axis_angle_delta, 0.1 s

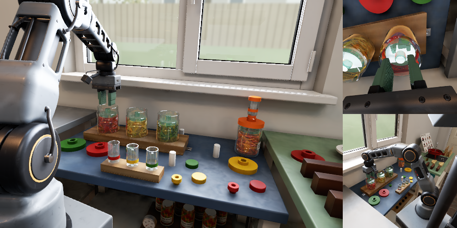R 516 196 154, 0 -1 -100, -19 98 -1, 29. Base. Camera -116 -356 338, 88 38 -27, 41 -91 5

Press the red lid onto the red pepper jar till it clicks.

position: -1.9 -1.0 1.7; rotation: -0.01 0.01 -1.00 2.1; gripper: 5.0
base: 0.0 0.0 0.0
